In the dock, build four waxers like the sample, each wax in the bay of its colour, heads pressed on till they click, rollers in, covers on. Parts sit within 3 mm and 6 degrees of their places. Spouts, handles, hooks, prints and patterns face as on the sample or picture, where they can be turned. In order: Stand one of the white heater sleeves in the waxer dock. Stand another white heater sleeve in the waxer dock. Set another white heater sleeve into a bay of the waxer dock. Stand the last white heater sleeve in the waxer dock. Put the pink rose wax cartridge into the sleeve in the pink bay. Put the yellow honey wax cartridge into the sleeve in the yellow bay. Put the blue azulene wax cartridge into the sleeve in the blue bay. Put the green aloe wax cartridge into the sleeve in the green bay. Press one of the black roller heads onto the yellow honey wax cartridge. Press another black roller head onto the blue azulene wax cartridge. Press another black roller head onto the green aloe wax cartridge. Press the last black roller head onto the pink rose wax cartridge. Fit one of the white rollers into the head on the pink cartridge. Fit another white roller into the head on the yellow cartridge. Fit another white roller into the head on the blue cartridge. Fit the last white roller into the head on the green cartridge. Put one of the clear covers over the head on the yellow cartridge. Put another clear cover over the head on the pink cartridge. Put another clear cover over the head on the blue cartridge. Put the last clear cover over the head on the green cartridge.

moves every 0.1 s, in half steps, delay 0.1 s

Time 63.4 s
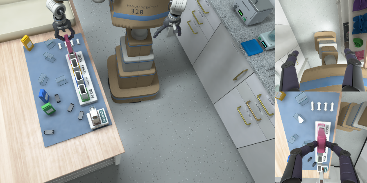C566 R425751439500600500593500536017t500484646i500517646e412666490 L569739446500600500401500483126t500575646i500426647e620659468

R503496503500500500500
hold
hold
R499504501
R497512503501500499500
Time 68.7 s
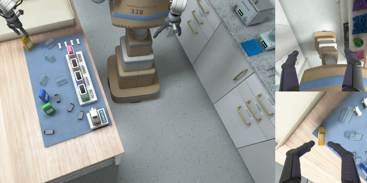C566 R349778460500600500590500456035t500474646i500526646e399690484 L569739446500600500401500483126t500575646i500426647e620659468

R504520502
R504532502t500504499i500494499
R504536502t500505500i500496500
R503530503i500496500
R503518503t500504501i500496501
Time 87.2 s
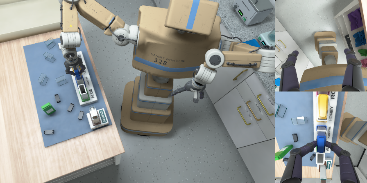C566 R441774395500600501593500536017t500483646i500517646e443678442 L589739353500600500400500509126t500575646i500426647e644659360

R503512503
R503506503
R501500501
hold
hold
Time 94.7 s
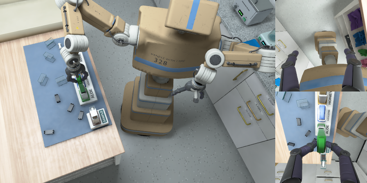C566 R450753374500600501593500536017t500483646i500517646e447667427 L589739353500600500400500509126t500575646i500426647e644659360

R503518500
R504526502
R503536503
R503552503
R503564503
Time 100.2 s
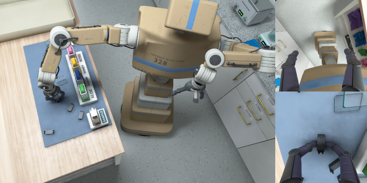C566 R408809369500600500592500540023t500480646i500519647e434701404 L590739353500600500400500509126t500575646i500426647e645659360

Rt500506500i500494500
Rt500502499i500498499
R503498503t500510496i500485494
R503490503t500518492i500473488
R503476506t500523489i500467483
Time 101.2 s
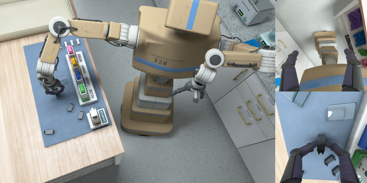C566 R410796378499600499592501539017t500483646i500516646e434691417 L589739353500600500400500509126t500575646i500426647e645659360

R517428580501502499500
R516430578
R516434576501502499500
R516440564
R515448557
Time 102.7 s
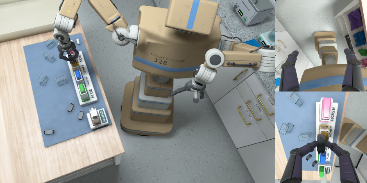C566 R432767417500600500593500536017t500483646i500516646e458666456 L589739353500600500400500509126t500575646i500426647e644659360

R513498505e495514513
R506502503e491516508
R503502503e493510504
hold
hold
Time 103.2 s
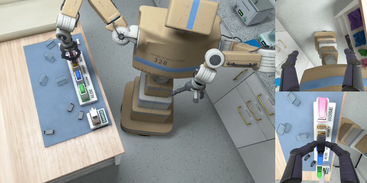C566 R433768417500600500593500536017t500483646i500516646e458669458 L589739353500600500400500509126t500575646i500426647e644659360

hold
hold
hold
R500498500
hold
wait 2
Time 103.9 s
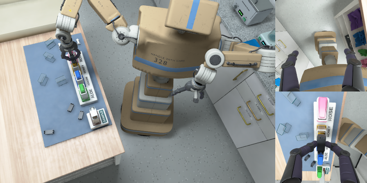C566 R433768417500600500593500536017t500483646i500516646e457669458 L589739353500600500400500509126t500575646i500426647e644659360

R503498503e496508504
R503500503e493512507
Re494510505
hold
hold
hold
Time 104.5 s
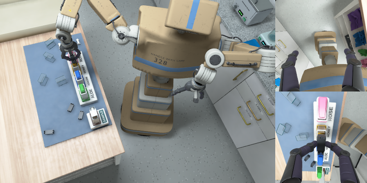C566 R433768417500600500593500536017t500483646i500516646e457671459 L589739353500600500400500509126t500575646i500426647e644659360

R503502500
R503510500
R503514500
R501512501
R501510501
R503508503500498500500
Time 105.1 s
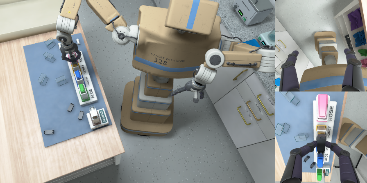C566 R433771417500600500593500536017t500483645i500516646e455672459 L589739353500600500400500509126t500575646i500426647e644659360

R503512503
R501514501
R501514501
R501512501
R503510503
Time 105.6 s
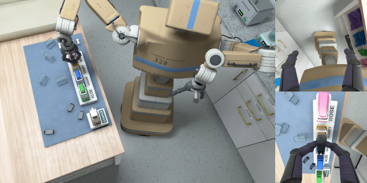C566 R433773417500600500593500537016t500484645i500517646e453674458 L590739353500600500400500509126t500575646i500426647e644659360

hold
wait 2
R503504503t500511496i500483494
R503502503t500499500i500499500
R501500501t500498500i500502500
R501498501t500496500i500504500
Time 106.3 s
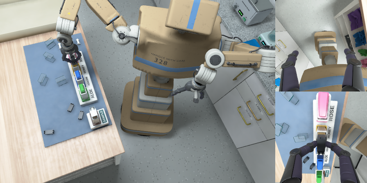C566 R433773417500600500593500537019t500482645i500518646e454673458 L589739353500600500400500509126t500575646i500426647e644659360

R504496502t500495500i500505500
R504492502t500497500i500503500
R504482502t500495500i500505500
R503474503t500496501
R503458503i500503501e509498513
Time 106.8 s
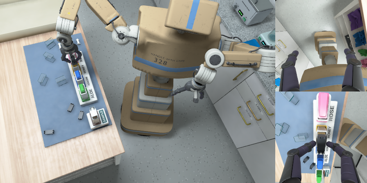C566 R433771417500600500593500537031t500476645i500524646e455672459 L589739353500600500400500509126t500575646i500426647e644659360

R501446501e508508520
R501446501e506510519
R503454503e507500507
R501466501
R501478501
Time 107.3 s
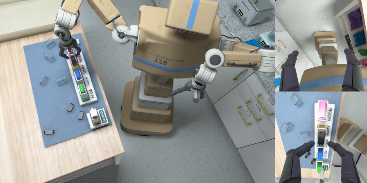C566 R433760417500600500593500537036t500474646i500526647e458672462 L589739353500600500400500509126t500575646i500426647e644659360

hold
R501494501
hold
hold
R504498502 B501500501
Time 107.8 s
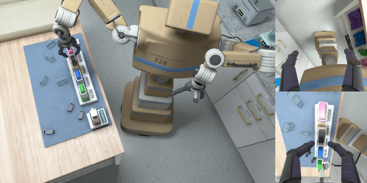C566 R433758417500600500593500537036t500474646i500526647e458671462 L589739353500600500400500509126t500575646i500426647e644659360

B507499509
B517498524
B528496540
B536495552
B540495559
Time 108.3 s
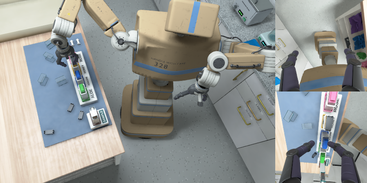C566 R432758392500600500589500546036t500474646i500526647e452671440 L594739345500600500400500498126t500575646i500426647e648659357

B541495560
B537496554
B529497541
B518498526
hold
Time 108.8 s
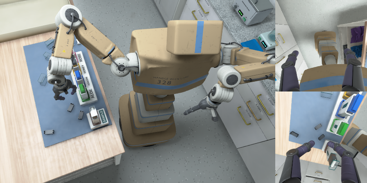C566 R437758351500600501580499561036t500474646i500526647e449671403 L605739331500600500402500481126t500575646i500426647e656659354

hold
hold
hold
hold
R496504493500494500500
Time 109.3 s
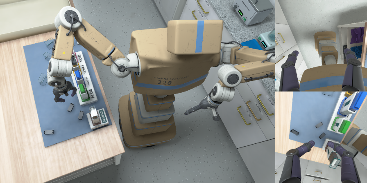C566 R437758351500600500579500561036t500474646i500526647e449671402 L605739332500600500402500481126t500575646i500426647e655659354

R489514488500488500500
R475532477500476500500
R463548461499464501500
R452562446499454501500
R445570439499448501500
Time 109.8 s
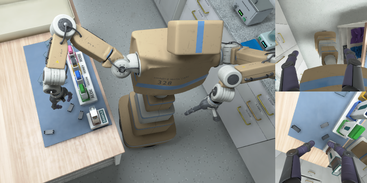C566 R429768343501600500562499579036t500474646i500526647e441677391 L605739332500600500402500481126t500575646i500426647e655659354

R444572437499444501500
R443572436499444501500
R444572437498446504500
R445568439498446504500
R449562443497450503500
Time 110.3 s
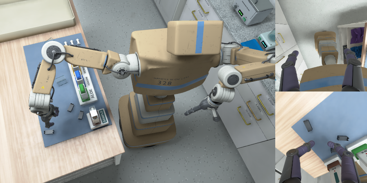C566 R413788326501600501517499598036t500474646i500526647e434691369 L605739332500600500402500481126t500575646i500426647e656659354

R458552452497458503500
R464542462497466503500
R473532471499474501500
R484520482499482501500
R493514493499490501500 L501498504
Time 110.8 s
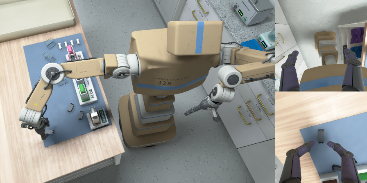C566 R405799316501600500489500599036t500474646i500526647e433706358 L605739332500600500402500481126t500575646i500426647e656659354

R497506497
R501504501
hold
hold
hold
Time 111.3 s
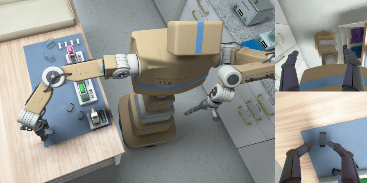C566 R404801316500600500488500599036t500474646i500526647e433709357 L604739332500600500402500481126t500575646i500426647e656659354

hold
hold
R505494509
hold
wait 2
R503506509
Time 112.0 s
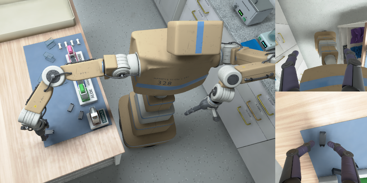C566 R404800316500600500488500599036t500474646i500526647e433708357 L605739332500600500402500481126t500575646i500426647e656659354

R504518513t500501500i500498500
R504532513t500505499i500492498
R504538510t500505500i500495500
R503530506t500505500i500495500
R503518503t500504500i500496500
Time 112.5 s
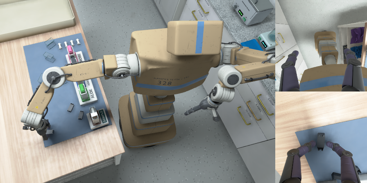C566 R404807317500600500488500599027t500477646i500521646e433711357 L604739332500600500402500481126t500575646i500426647e656659354

Rt500505500i500495500
Rt500505500i500495500
Rt500501500i500499500
Rt500509497i500486495
Rt500517492i500475488
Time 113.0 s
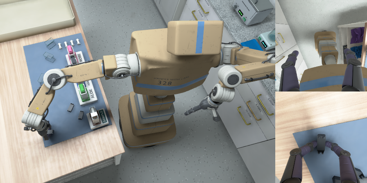C566 R404809317500600500488500599021t500481646i500518647e433713357 L605739332500600500402500481126t500575646i500426647e656659354

R503488506500502500500t500522489i500468483
R504474507500508500500i500470484
R514452517499520501500t500522490i500469484
R524436535500534500500
R536422554500548500500
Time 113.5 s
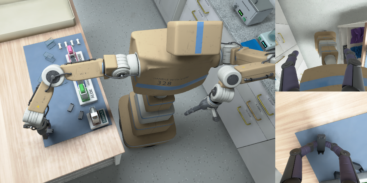C566 R406802320499600500501500600017t500483645i500516646e433701360 L604739332500600500402500481126t500575646i500426647e656659354

R542418562500554500500
R544416571500558497500
R544416571500558497500e519436578
R543418566501558499500
R543420564501556499500
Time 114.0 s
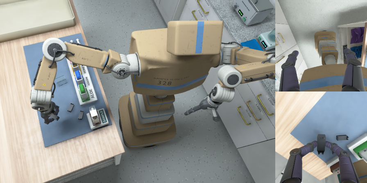C566 R416783335499600499546501589017t500483645i500516646e436683375 L604739332500600500402500481126t500575646i500426647e656659354

R539428556501548499500
R532436549501542499500
R524450538501534499500
R520460530499526499500
R515472522499516499500
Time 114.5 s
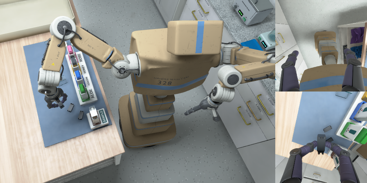C566 R426767348500600500577501563017t500483645i500516646e446671394 L605739332500600500402500481126t500575646i500426647e655659354

R508482514500510500500
R504490507501506499500
R503494503501502499500
hold
hold
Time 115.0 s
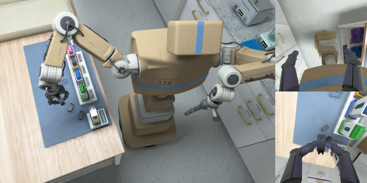C566 R427764349500600500581500559017t500483645i500516646e447670396 L604739332500600500402500481126t500575646i500426647e655659354

hold
hold
R501498501
R500498500
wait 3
B499503496
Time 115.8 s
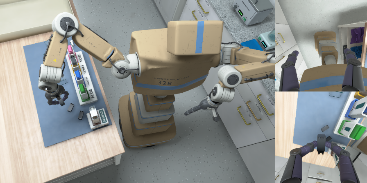C566 R426765349500600500580500559017t500483645i500516646e447670395 L604739332500600500402500481126t500575646i500426647e655659354

B497511482
B494523464
B491533448
B489539440
B490538441
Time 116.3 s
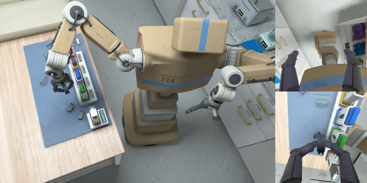C566 R434764375500600500588500548017t500483645i500516646e461670418 L608739334500600500400500495126t500575646i500426647e662659349

B491533449
B493522464
B496512481
hold
hold
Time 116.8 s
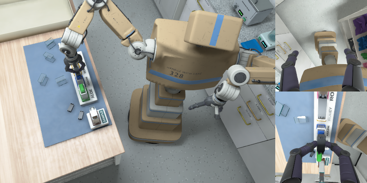C566 R442764395500600500593500538017t500483645i500516646e472670434 L610739335500600500400500506126t500575646i500426647e664659344

hold
hold
hold
R504502504
R501508504
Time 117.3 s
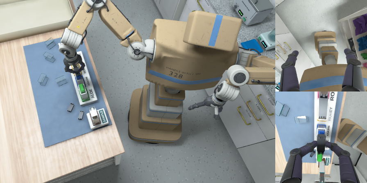C566 R442765395500600500593500538017t500483645i500516646e473670434 L610739335500600500400500506126t500575646i500426647e665659344

R501508504500502500500
R501506504
R504504504
R503504503
hold
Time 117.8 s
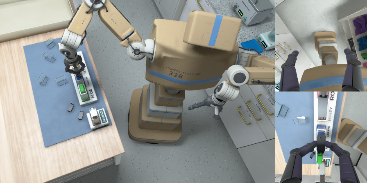C566 R442767395500600500593500537017t500483645i500516646e472672435 L610739335500600500400500506126t500575646i500426647e665659344

hold
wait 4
R504496504
hold
R503498503
hold
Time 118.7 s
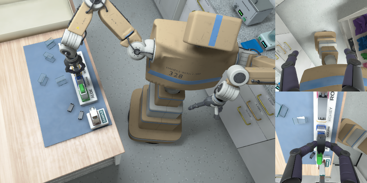C566 R442768396500600500593500537017t500483645i500516646e472672435 L610739335500600500400500506126t500575646i500426647e665659344

hold
hold
R503498503
hold
R501498501
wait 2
R503504500
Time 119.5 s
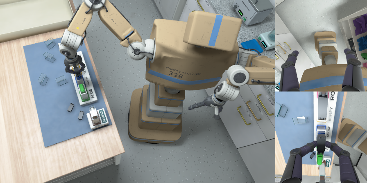C566 R441768396500600500593500537017t500483645i500516646e472672435 L610739335500600500400500506126t500575646i500426647e665659344

R503512500500502500500
R501514501
R501512501
R501510501
R503510503
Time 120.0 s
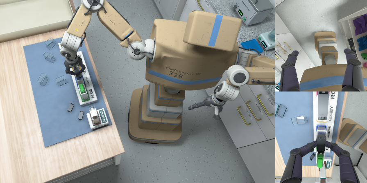C566 R441771395500600500593500536017t500483645i500516646e470674434 L610739335500600500400500506126t500575646i500426647e665659344

R503512503
R501516501
R501516501
R501516501
R501512501
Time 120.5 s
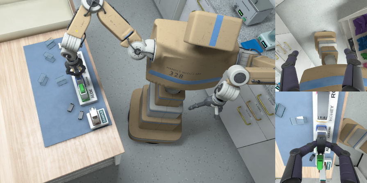C566 R441773395500600500593500536016t500483645i500516645e469675434 L610739335500600500400500506126t500575646i500426647e664659344

hold
R503510503499500499500
hold
hold
R503506503t500516493i500476489
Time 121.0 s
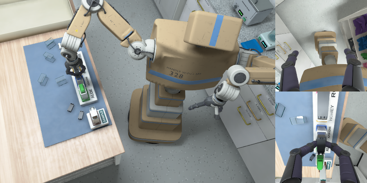C566 R441773395500600499593500536017t500483645i500516645e469675434 L610739335500600500400500506126t500575646i500426647e664659344

R503502503t500506498i500491497
R501500501t500499500i500501500
R501498501t500497500i500503500
R503496503t500495500i500504500
R503492503t500499500i500500501
R503482503t500493500i500507500
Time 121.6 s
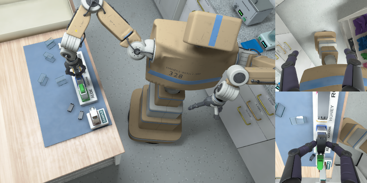C566 R441773395501600500593499536025t500479645i500520646e469675434 L610739335500600500400500506126t500575646i500426647e665659344

R504474502t500481501i500519501
R506466492500494500500
R505466479500486500500
R507476458500478500500i500506500
R509490434500472500500t500498500
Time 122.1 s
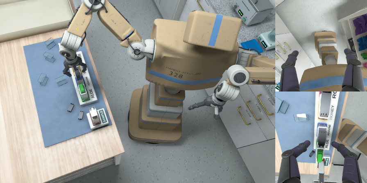C566 R442766391500600500590500544062t500460646i500539647e470671431 L610739335500600500400500506126t500575646i500426647e665659344

R511498413500466500500
R513500403500462500500 L501498501
R514500410499464501500
R514500421499468501500
R511500435499472501500
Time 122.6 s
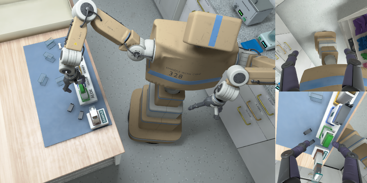C566 R444767367500600501572499570064t500459646i500540647e462674414 L610739334500600500400500506126t500575646i500426647e665659344

R507504446497476500500
R507510452497478500500
R507516455500480500500
R508524456500480500500
R508530459499480501500
